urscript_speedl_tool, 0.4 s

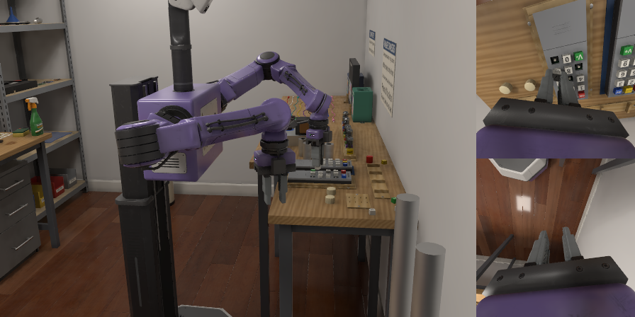R 79 447 1141, 0 100 0, 98 0 19, 28. L 262 504 1615, 0 100 -1, 55 1 84, 15. Base. Camera 589, -1 29 96, 100 3 0

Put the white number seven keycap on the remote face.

speedl(in_tool([0.000, 0.000, 0.000, 0.00, 0.00, 0.00]), a=5) # right
rq_move(179) # right
speedl(in_tool([0.000, 0.073, 0.056, -0.01, 0.01, -0.46]), a=5) # left
rq_move(254) # left
set_base([0.000, 0.000, 0.000])
